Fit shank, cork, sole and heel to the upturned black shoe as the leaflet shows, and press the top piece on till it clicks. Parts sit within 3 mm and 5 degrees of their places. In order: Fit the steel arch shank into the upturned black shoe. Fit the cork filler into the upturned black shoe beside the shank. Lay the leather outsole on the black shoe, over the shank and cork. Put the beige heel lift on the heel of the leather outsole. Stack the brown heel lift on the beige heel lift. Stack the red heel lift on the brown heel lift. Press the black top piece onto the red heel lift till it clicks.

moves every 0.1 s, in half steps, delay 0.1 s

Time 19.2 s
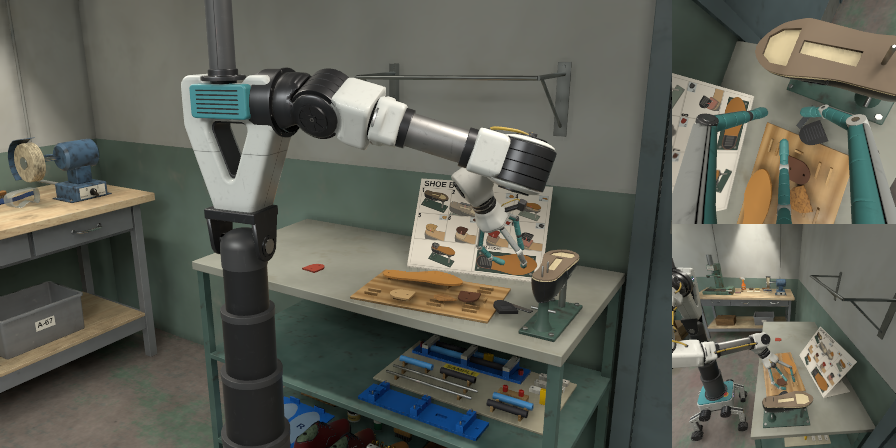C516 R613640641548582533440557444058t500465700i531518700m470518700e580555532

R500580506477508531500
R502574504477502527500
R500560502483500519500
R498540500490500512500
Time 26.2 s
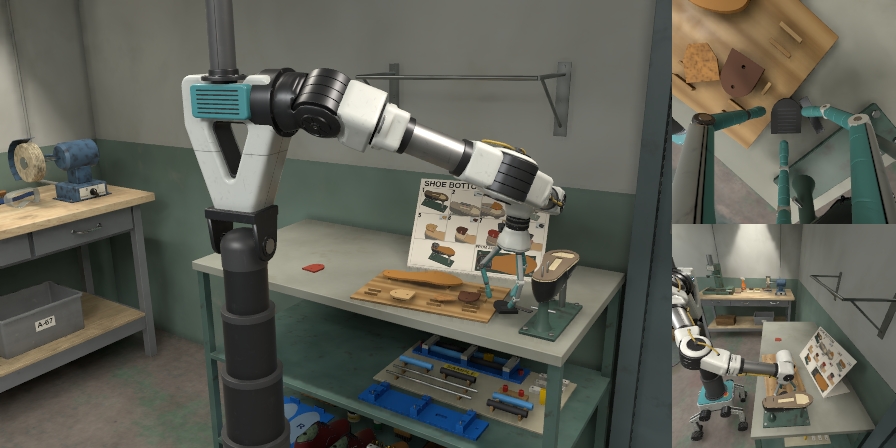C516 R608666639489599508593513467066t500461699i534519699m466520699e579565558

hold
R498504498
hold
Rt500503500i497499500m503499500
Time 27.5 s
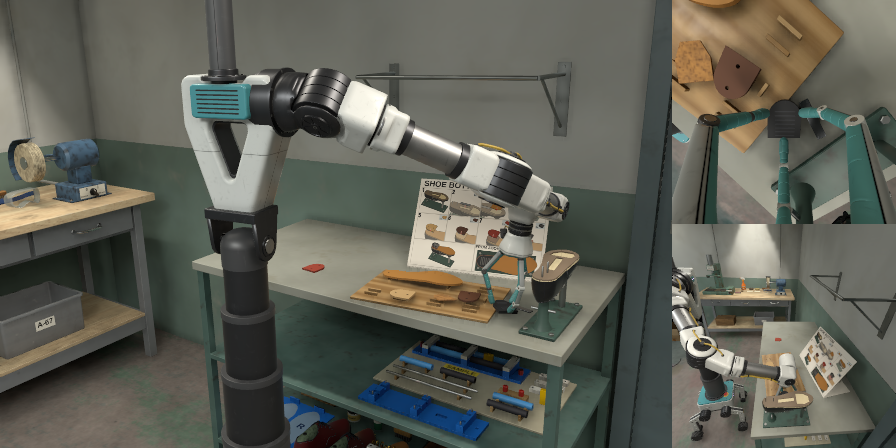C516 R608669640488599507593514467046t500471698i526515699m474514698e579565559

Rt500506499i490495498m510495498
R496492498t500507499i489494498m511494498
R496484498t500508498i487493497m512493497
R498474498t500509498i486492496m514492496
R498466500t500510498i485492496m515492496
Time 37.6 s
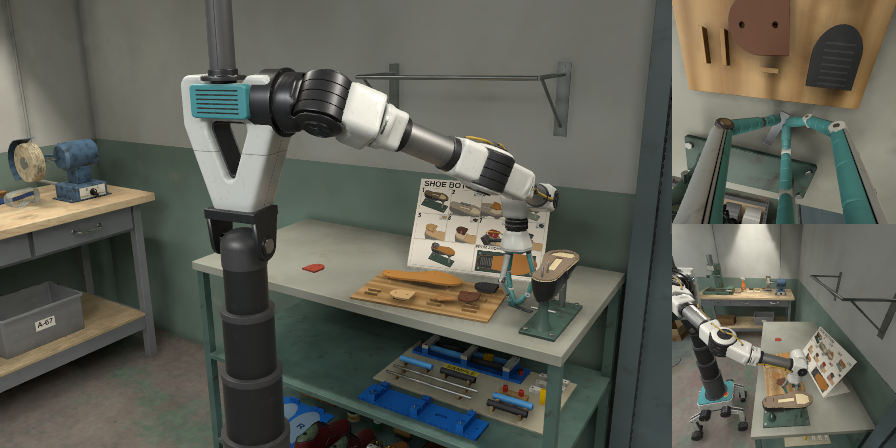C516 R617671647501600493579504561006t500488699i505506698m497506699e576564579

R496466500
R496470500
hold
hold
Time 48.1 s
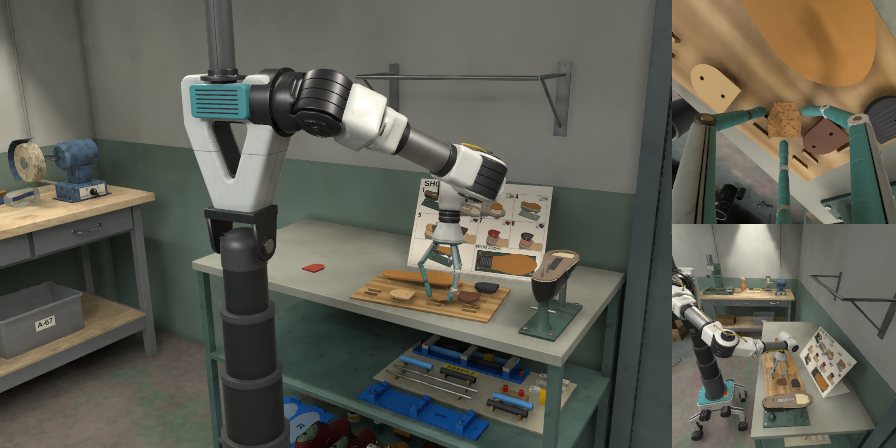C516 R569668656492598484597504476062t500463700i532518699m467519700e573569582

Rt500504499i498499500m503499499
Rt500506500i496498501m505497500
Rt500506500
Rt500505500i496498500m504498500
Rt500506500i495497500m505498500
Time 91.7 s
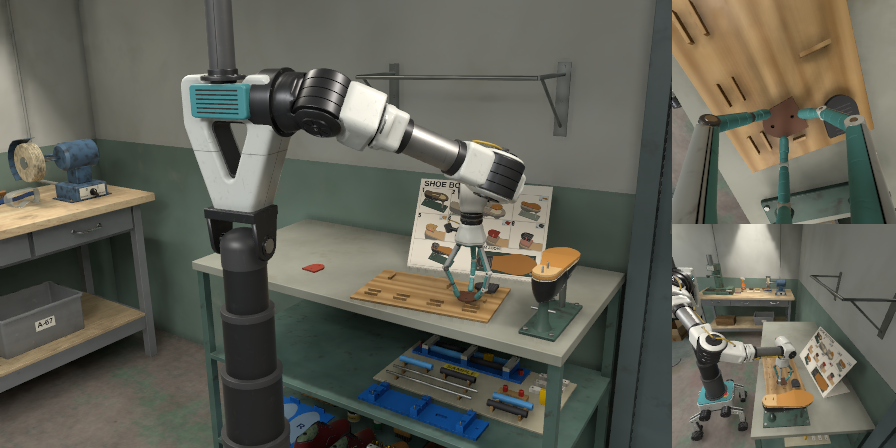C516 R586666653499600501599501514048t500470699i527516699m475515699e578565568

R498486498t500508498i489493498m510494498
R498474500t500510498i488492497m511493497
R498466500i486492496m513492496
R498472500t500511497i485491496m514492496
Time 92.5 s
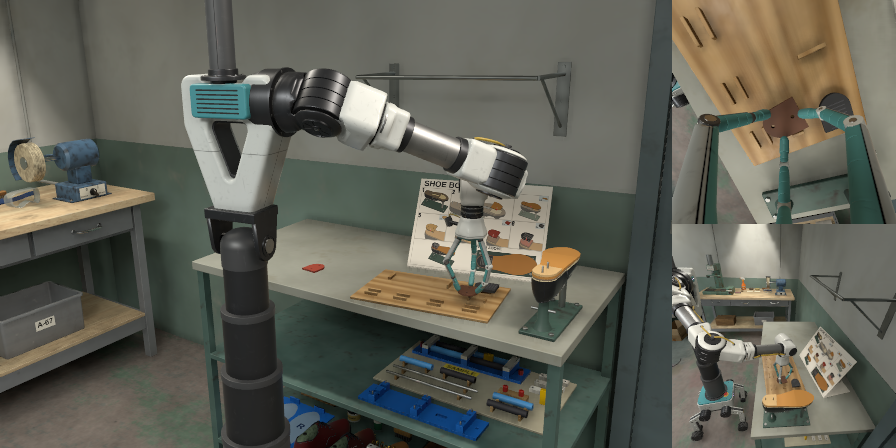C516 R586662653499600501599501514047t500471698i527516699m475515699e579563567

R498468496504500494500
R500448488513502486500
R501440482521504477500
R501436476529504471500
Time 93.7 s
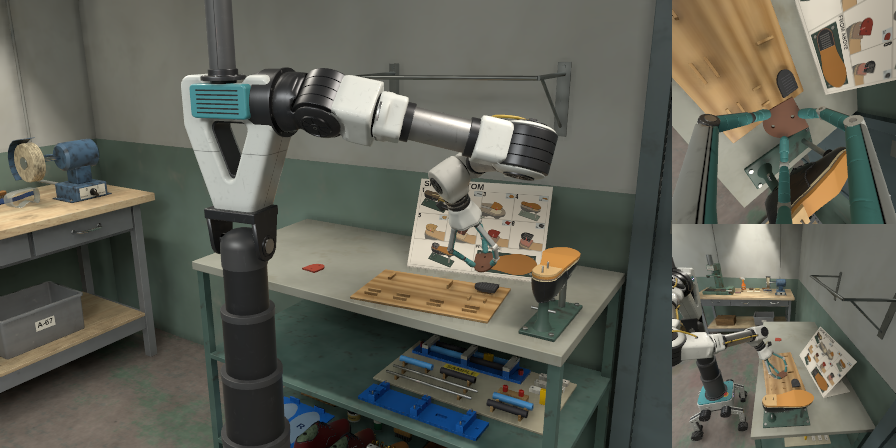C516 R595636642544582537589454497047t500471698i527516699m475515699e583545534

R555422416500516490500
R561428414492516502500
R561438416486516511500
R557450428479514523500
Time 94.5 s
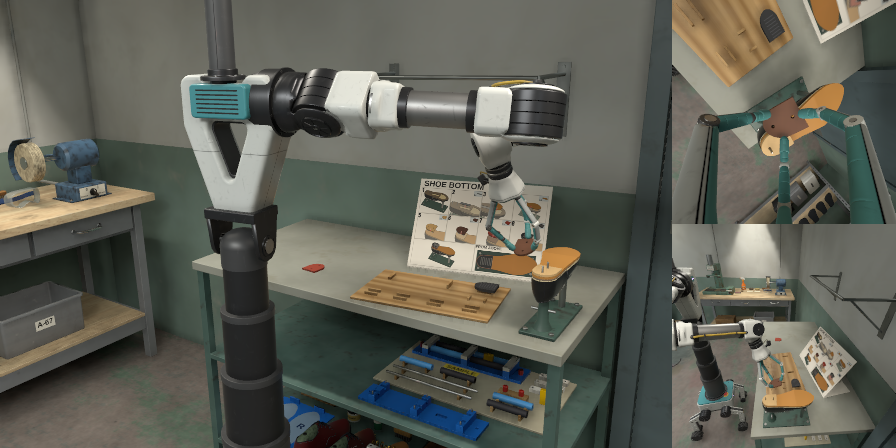C516 R614619617532594515595469491047t500471698i527516699m475515699e581529520

R542490454478506541500
R540500453481504539500
R538508453485504535500
R527516463489502526500
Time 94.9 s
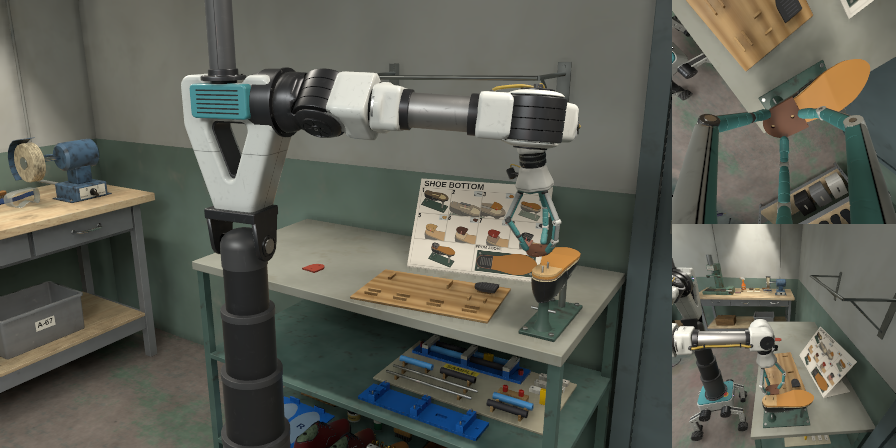C516 R620620608509600503599492490047t500471698i527516699m475515699e582532524

R517516475
R504512488498502504500
hold
hold
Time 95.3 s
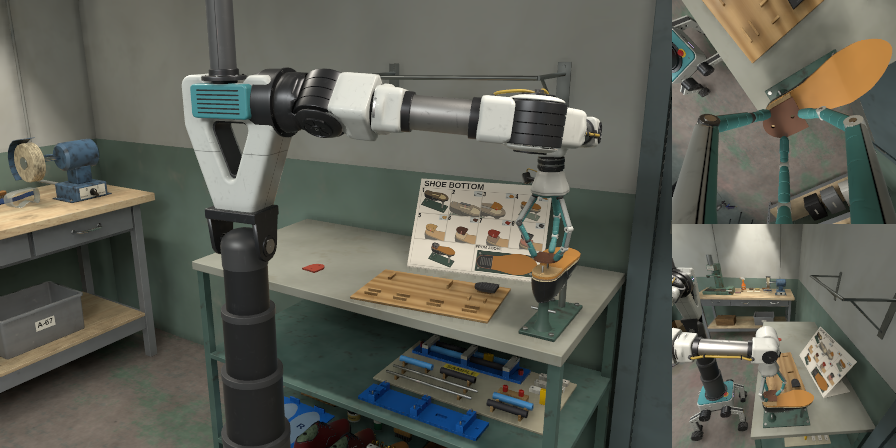C516 R622622605503600501599497489047t500471698i527516699m475515699e582533525

R496498498500500500500
hold
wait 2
R496498500
R496502502
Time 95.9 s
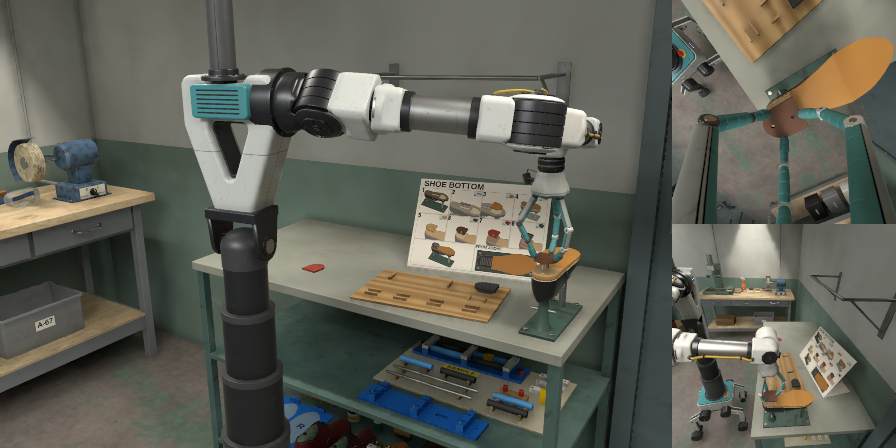C516 R622622605502600501599498489047t500471698i527516699m475515699e582533525

R494506502
R494508500
R496510500
R496510498
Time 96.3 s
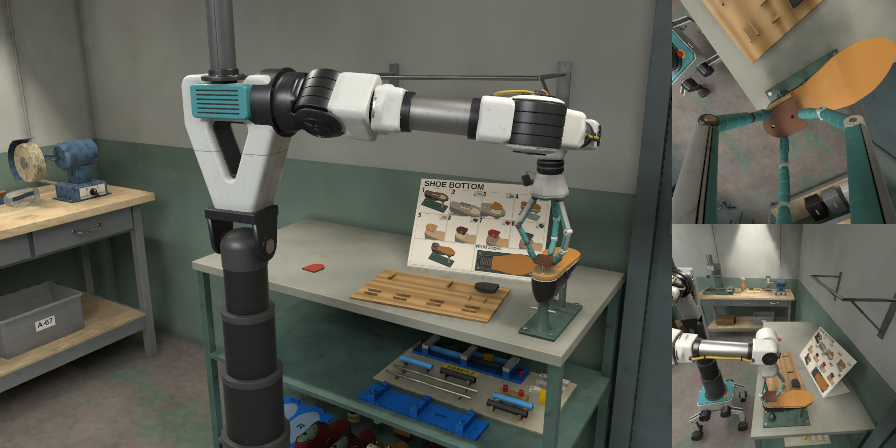C516 R622624605502600501599498489047t500471698i527516699m475515699e582534525

R498512500
R498512500
R496512500
R496510500
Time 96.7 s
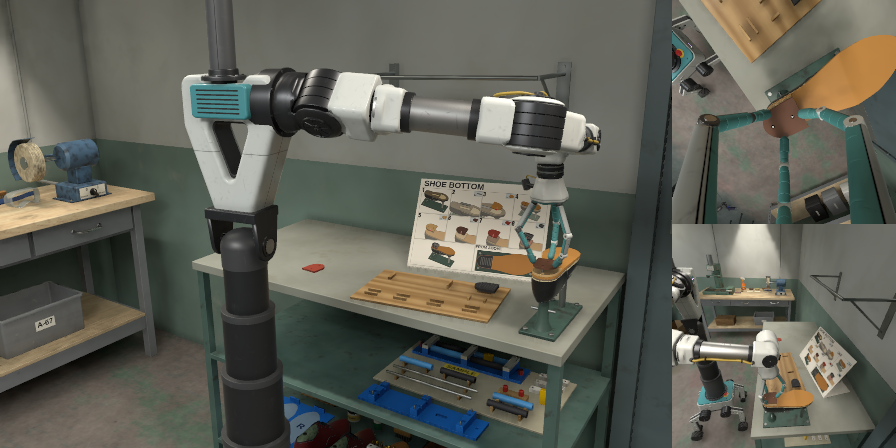C516 R622627605502600501599498489047t500471698i527516699m475515699e582535526

R496510500
R496510500
R496508500
hold
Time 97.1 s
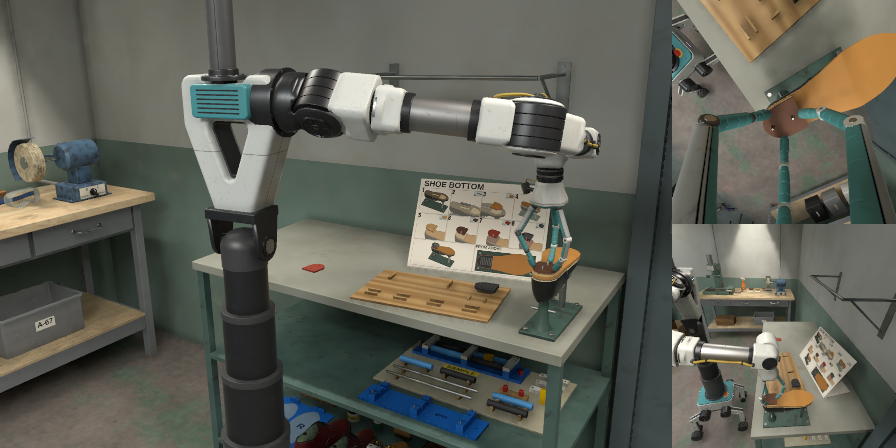C516 R622629605502600501599498489047t500471698i527516699m475516699e582535526

hold
Ri485491496
Rt500506499i490494497m508494498
Rt500497500i500499499m499500499
Rt500490501i507503500m492504500
Rt500489501i508504500m490505500
Rt500490501m492504501
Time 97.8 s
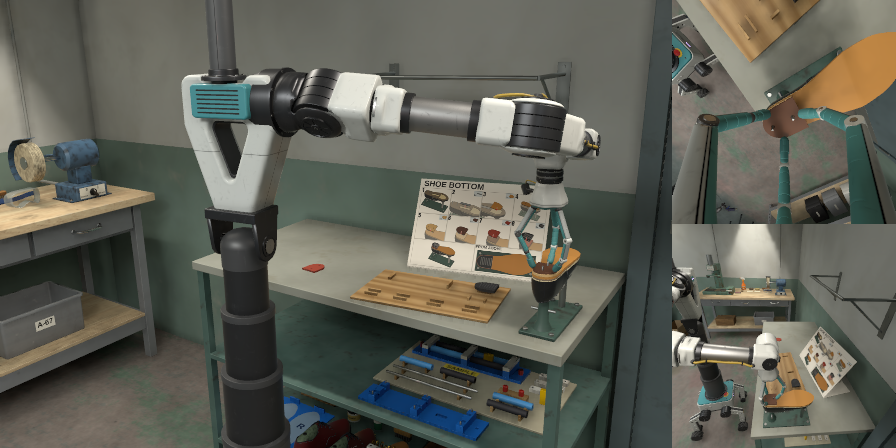C516 R622629605502600501599498489057t500465699i530517699m471517699e582535526

Rt500497501m497501501
Rt500501500
hold
Rt500501500
hold
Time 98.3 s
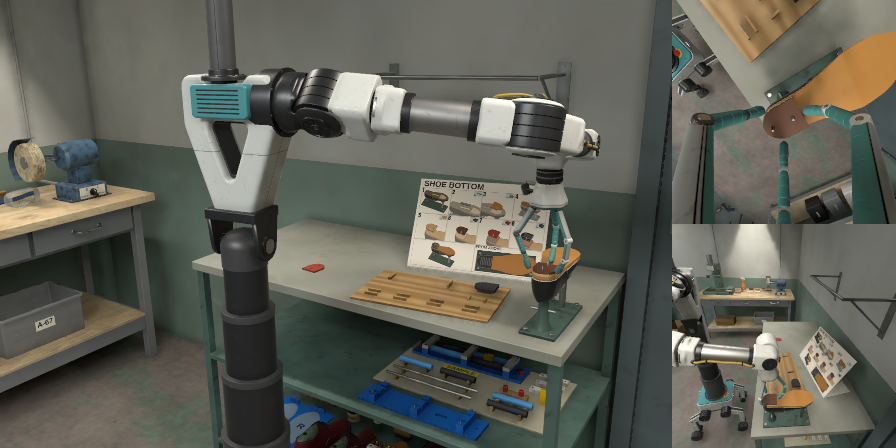C516 R622629605502600501599498489067t500460700i534520699m465520700e582535526

hold
R494484504t500495500i504503501m496503500
R486472509500500498500
R461464529502504492500i504502500
R436466548507508484500
R414474565515514475500m499500500
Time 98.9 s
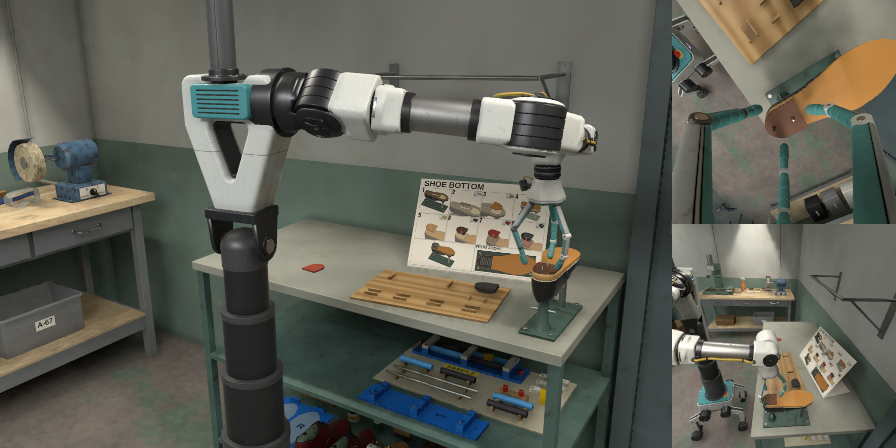C516 R619625608505600501599495488076t500456700i539522700m462522700e582534525

R403482572521516469500
R403490570527518469500
R405496569531518471500
R410500565533518473500
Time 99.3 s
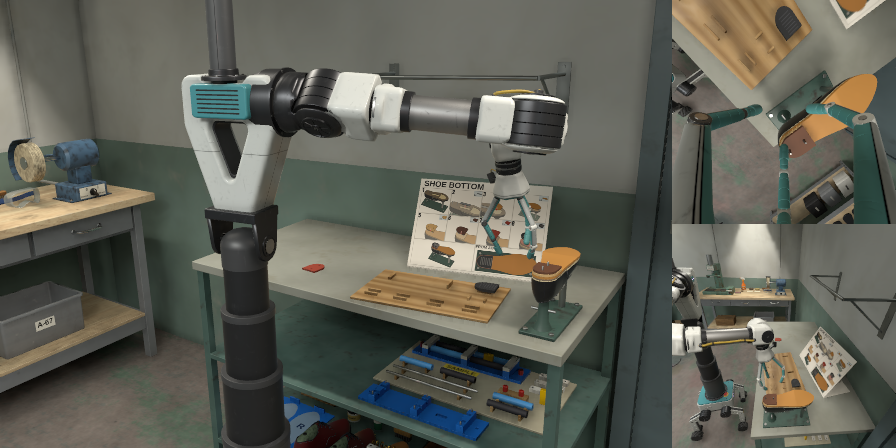C516 R605623620523597512595480477077t500456700i539522699m461522700e582534525

R412502565537518477500
R414504563539520481500
R412504565540520487500
R409506569540520495500e507530534
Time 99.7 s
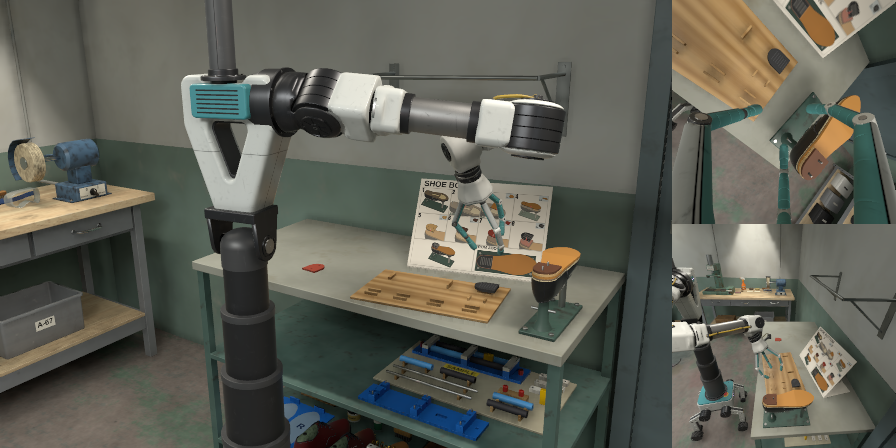C516 R591623633538588529589474462077t500456700i539522699m461522700e583538528

R405506575540520503500e506538542
R405506581536522513500
R401508584531524521500
R401508586527524527500
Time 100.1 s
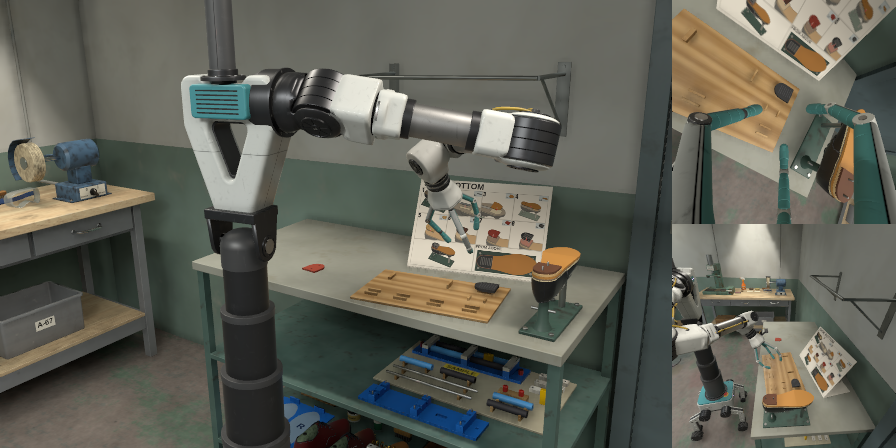C516 R576624646539581543584487447077t500456700i539522699m461522700e584547538

R399508586527524531500
R399508586525524533500
R399510586523524533500
R399510586521522535500
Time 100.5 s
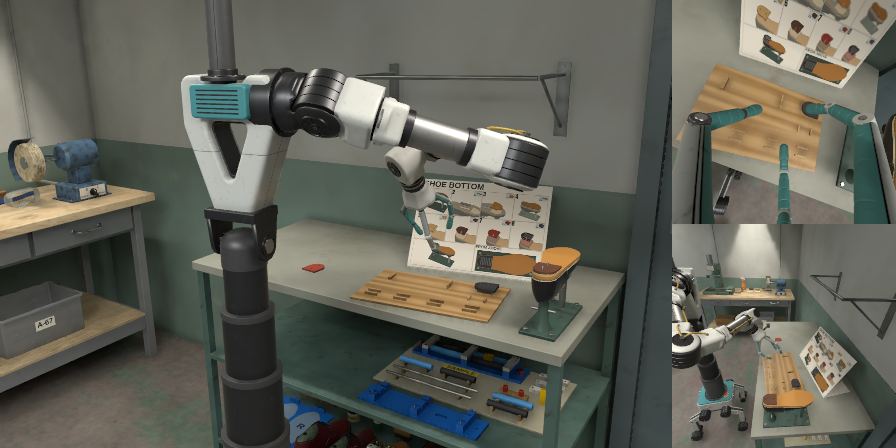C516 R558626661531581550575511435077t500456700i539522699m461522700e581559552

R401510586521522535500
R403510584521520537500
R405512583519518537500
R405514583517518539500
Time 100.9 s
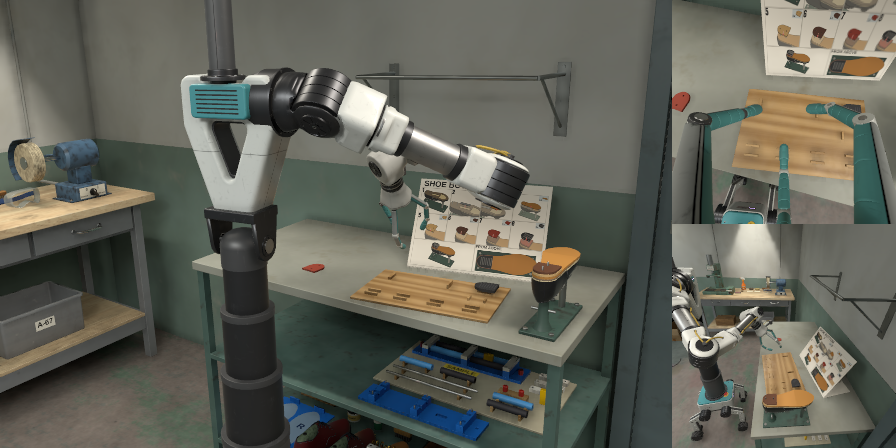C516 R541628677521580556561533429077t500456700i539522699m461522700e576571565

R403516584517516539500
R401518586515516537500e452554564
R401518586511516532500
R401518586509516526500
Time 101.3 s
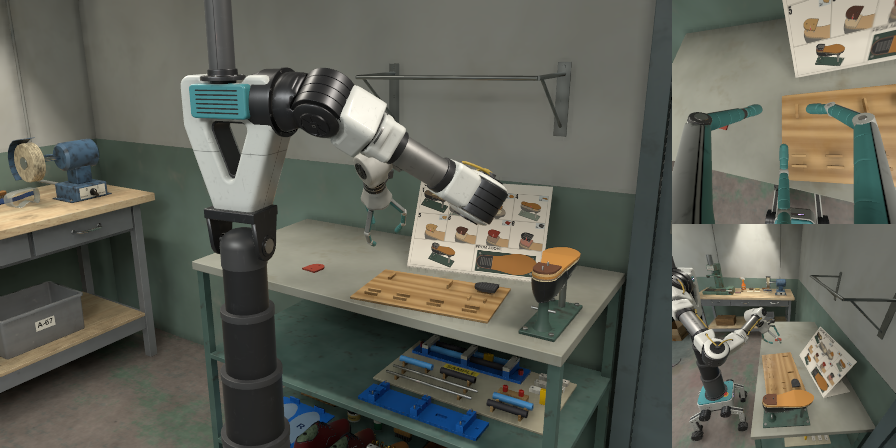C516 R524631691509579561545551427077t500456700i539522699m461522700e567581576

R403522582507514522500
R413524573505512516500
R426524561504510510500
R446522544502508506500
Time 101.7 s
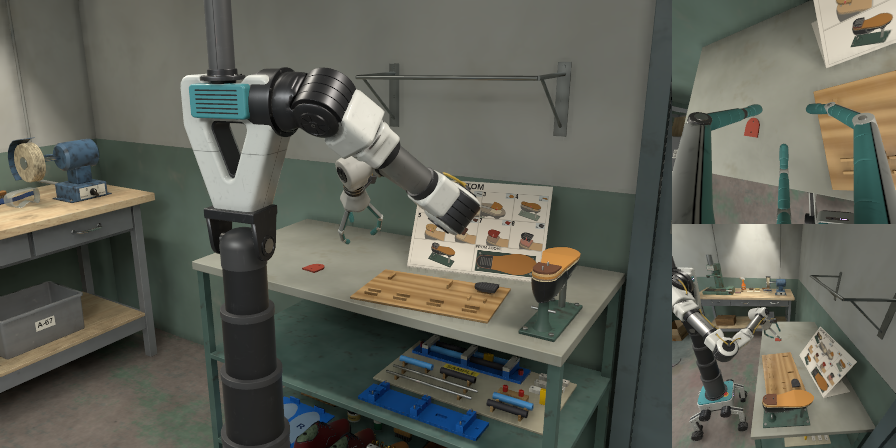C516 R508635705504578563531559425077t500456700i539522699m461522700e555589589

R465520527
R482514511
hold
hold
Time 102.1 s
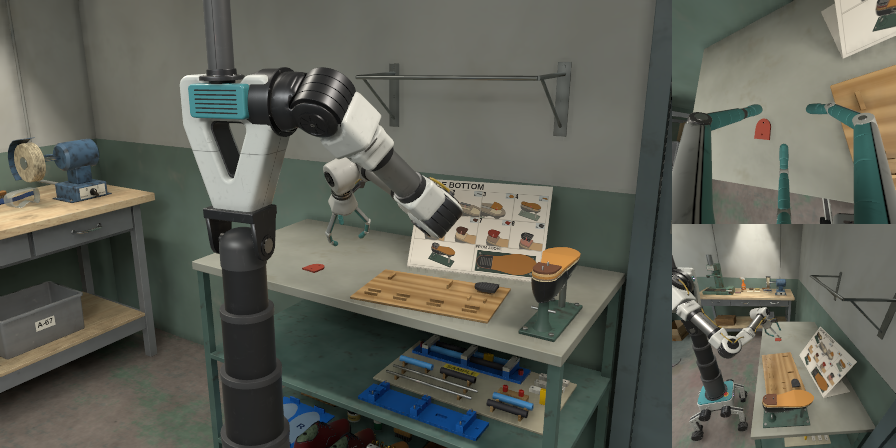C516 R502639710504578563528560425077t500456700i539522699m461522700e551591592

hold
B500501500
B501509500
B504524500
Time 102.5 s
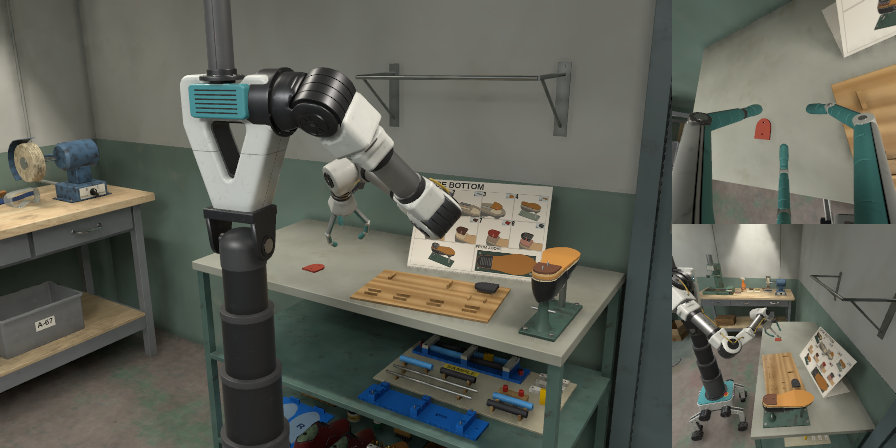C516 R502639710504577563528560425077t500456700i539522699m461522700e550591593

B506540500
B508551499
B508555499
B508551500
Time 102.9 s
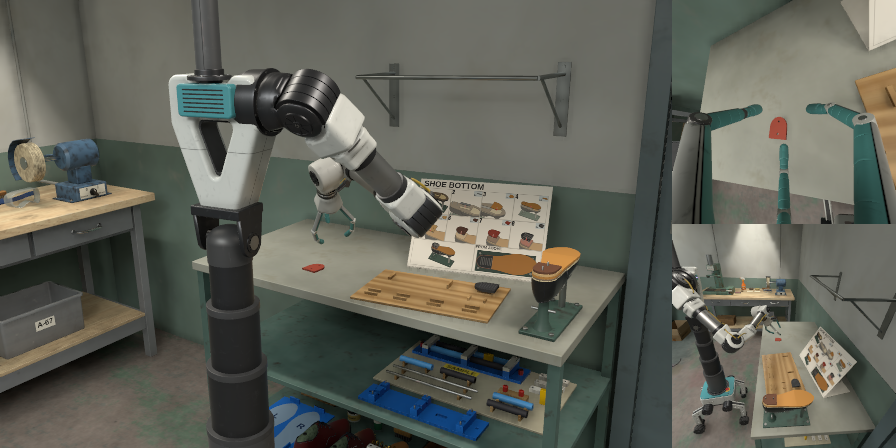C516 R485639722504577563528560425077t500456700i539522699m461522700e533592606

B506540500
B504523500
R516498489
hold
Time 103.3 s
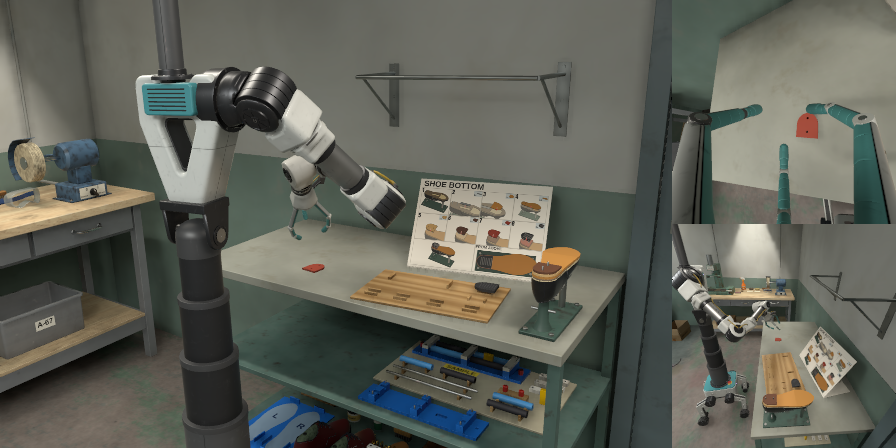C516 R474639731505578563528559424077t500456700i539522699m461522700e525591611

hold
hold
hold
hold
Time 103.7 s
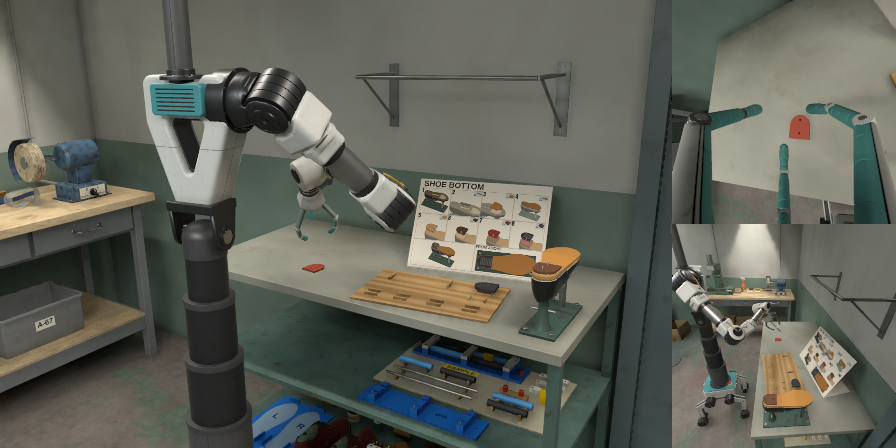C516 R478639728504577563528560425077t500456700i539522699m461522700e526591610

hold
hold
hold
hold
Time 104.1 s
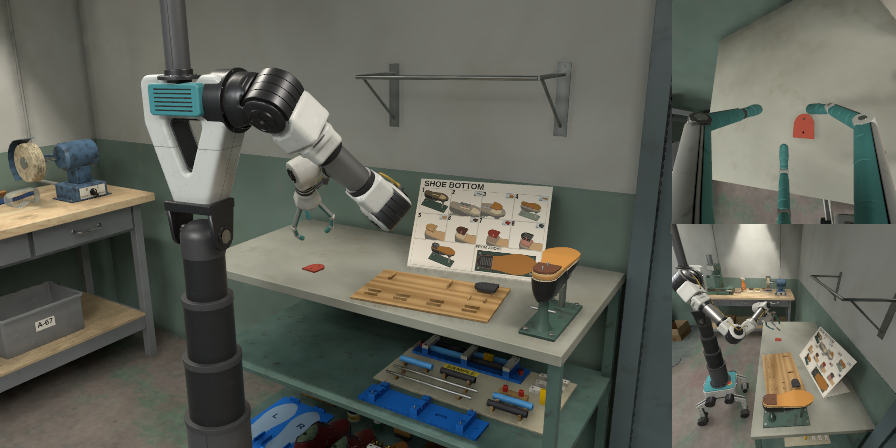C516 R476639729504577563528560425077t500456700i539522699m461522700e525591611

R498508498 B500500500
R498520498498500500500
R496536500488498500500
R496544502478498499500
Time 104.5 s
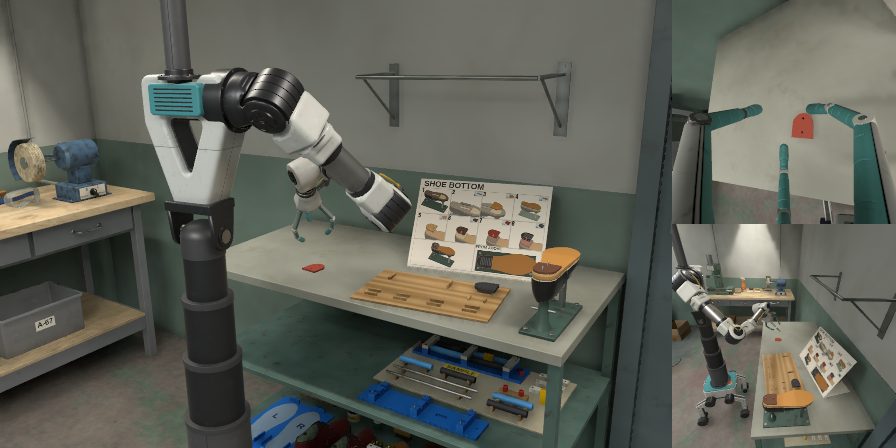C516 R476642729504579562528558424077t500456700i539522699m461522700e524592611

R498550504468496499500
R498554506464496501500
R500552504464496501500
R498550502470498501500
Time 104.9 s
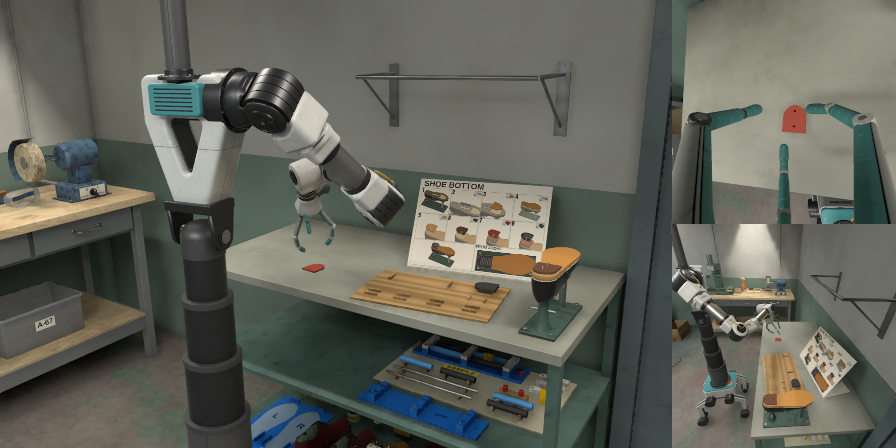C516 R476652729503589545530542415077t500456700i539522699m461522700e520590620

R498540500480498499500
R498532498
R498518498
hold
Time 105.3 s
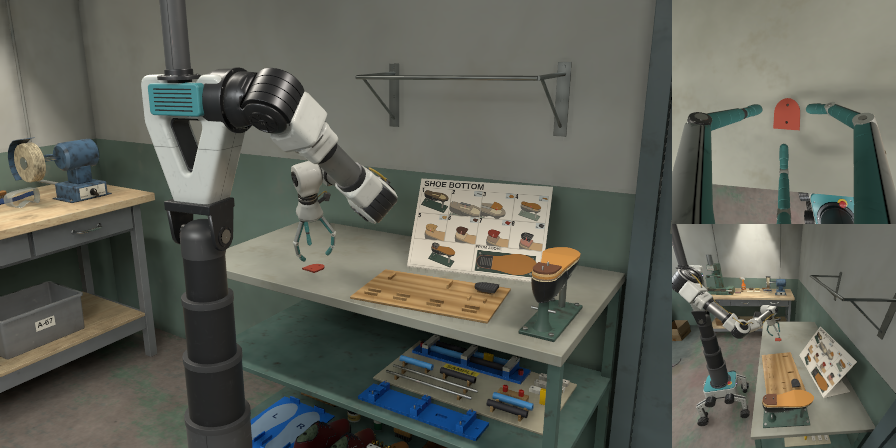C516 R476659728503593537531535411077t500456700i539522699m461522700e518590623

R498502498500500500500
hold
R498498500
hold
R498500502496500500500t500504500i496498500m504498500
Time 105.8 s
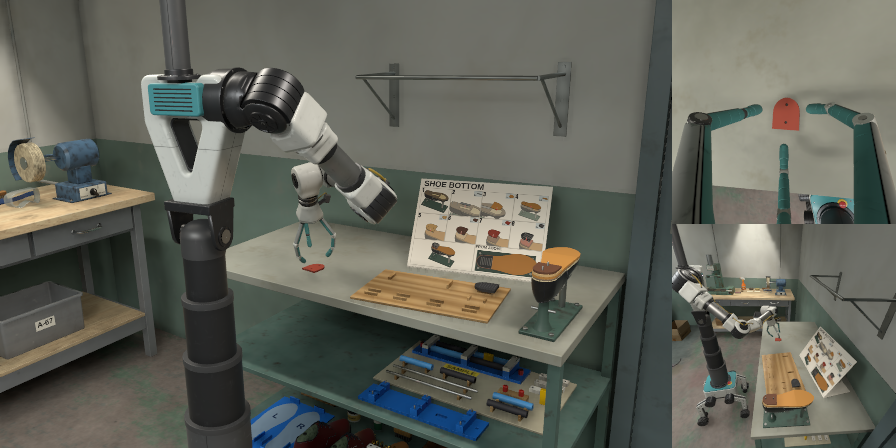C516 R476659728503593537531535411077t500456700i539522699m461522700e518590623

R498508508486500501500t500505499i494497499m506497499
R499514514476500501500t500502500i498499500m502499500
R499518518466500503500t500503500i497499500m503498500
R499520520460500503500t500500501i500500501m499500500
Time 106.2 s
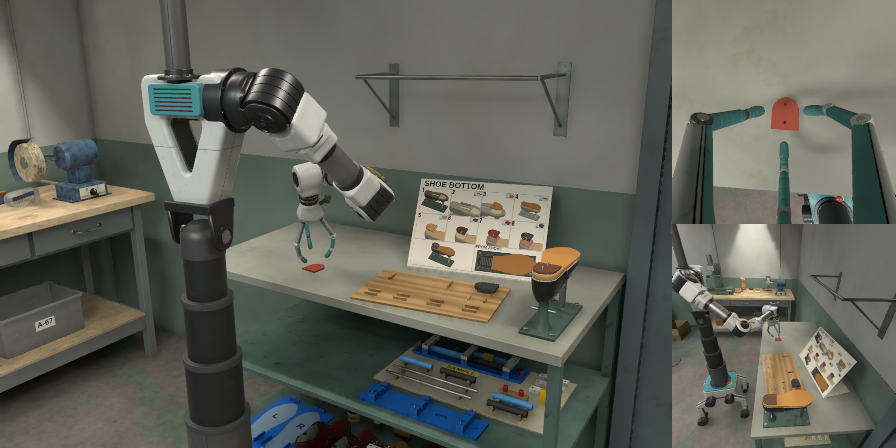C516 R477661729502596529531527409069t500459699i535520699m465520699e514588630

R499522520458500504500
R497526518462500503500t500499500
R497532514472500503500
R498532510484500501500
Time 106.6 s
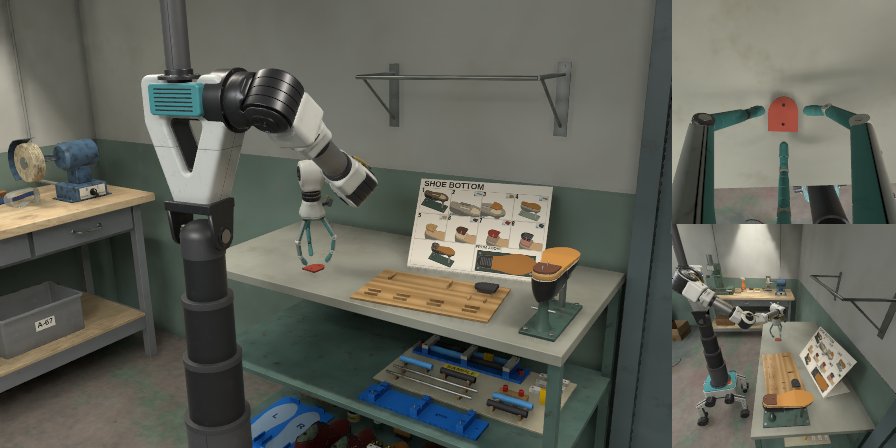C516 R477666731500600505530505405068t500460700i535520700m465520699e502581644

R500526504492500500500
R500518502
hold
hold
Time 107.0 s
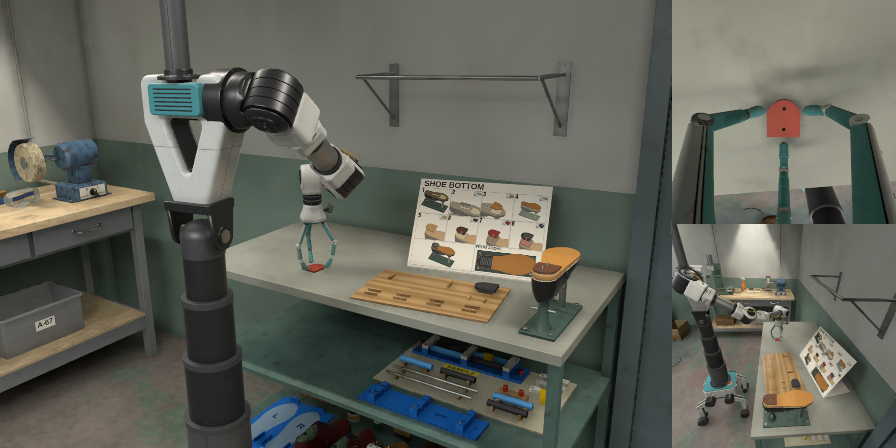C516 R477671732500600500530500405068t500460700i535520700m465520699e498580647

hold
Rt500505500i495497500m504498500
hold
Rt500505500i495497500
Rt500505500i495497500m504498501
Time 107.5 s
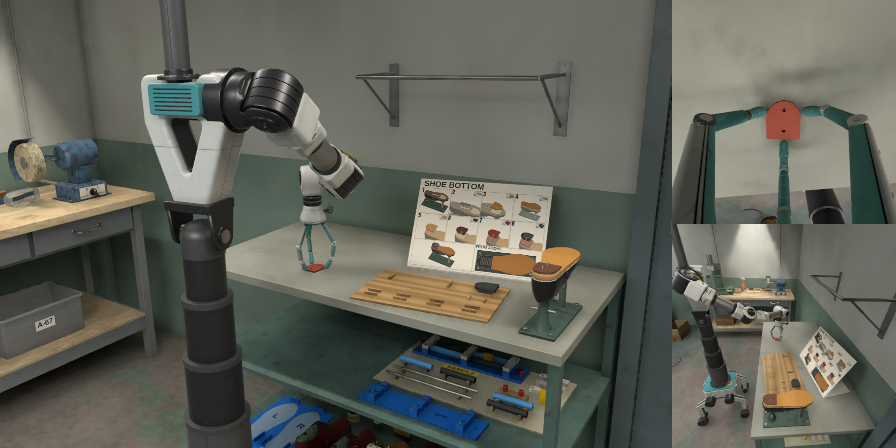C516 R477671732500600500530500405060t500464700i531518700m468518699e498580647

Rt500505500i495497500m504498500
Rt500505500i495497500m504498500
Rt500503499i496497499m504498499
Rt500507498i491494497m509495498
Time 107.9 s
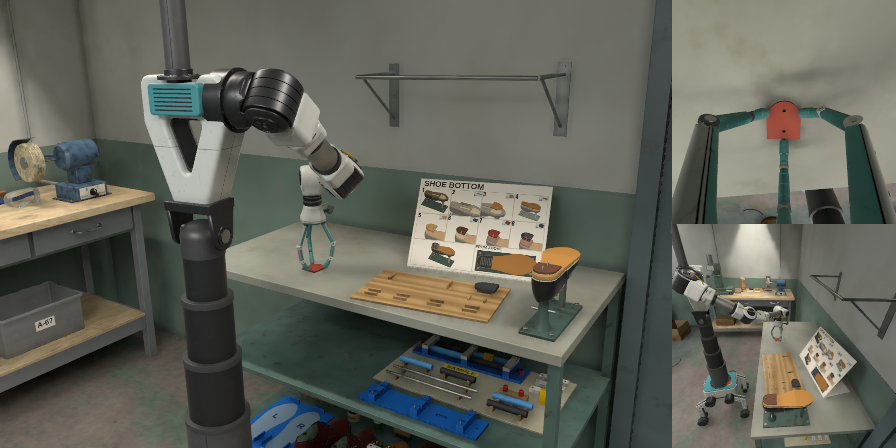C516 R477671732500600500530500405052t500469700i527516700m471517700e499580647

Rt500509498i489493497m511494498
Ri489494497m511494497
R496496498t500509498i487493497m513493497
R496490498t500510498i486492497m514492497
R498480498t500511498i485491496m516491496
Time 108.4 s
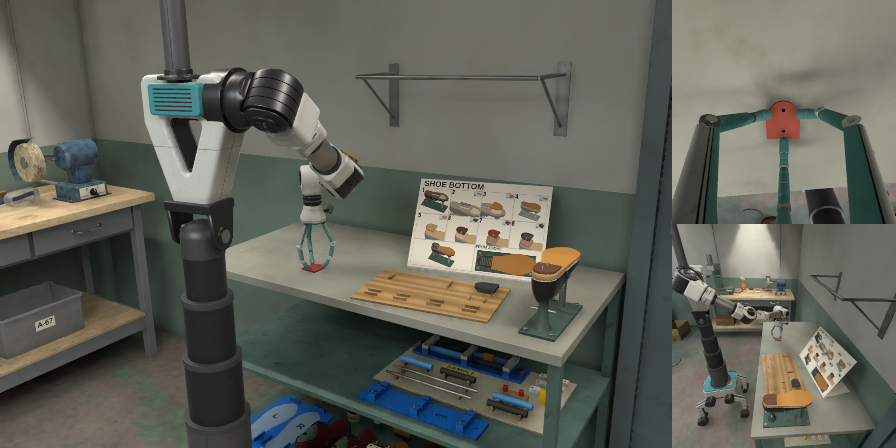C516 R477670732500600500530500405047t500471699i525514699m473516699e499580647

R498468500t500512497i484491495
R498468500
hold
hold
